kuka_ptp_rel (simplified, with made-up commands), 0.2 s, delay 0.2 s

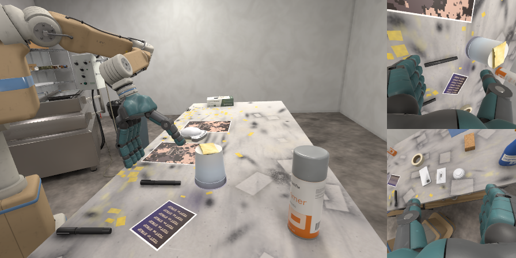R joints 32 34 81 66 -86 71, 648 -264 1159, 35 56 -75, 55 -77 -31, 156, tips 0 -96 181, 43 93 184, 14 93 184, -14 93 184, -43 93 184. L joints -26 73 137 -139 78 87, 306 465 1082, 28 22 -93, 64 68 35, 150, tips 0 89 181, 43 -86 184, 14 -86 184, -14 -86 184, -43 -86 184. Torso joints 736. Camera 916 263 1345, -82 47 -32, 52 85 -8

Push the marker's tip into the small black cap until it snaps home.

R: PTP_REL {A1 -0.06, A2 0.04, A3 0.13, A4 0.04, A5 0.00, A6 0.06}
L: PTP_REL {A1 -0.30, A2 0.53, A3 0.24, A4 -0.25, A5 -0.30, A6 0.58}
L: GRIP(149.5)
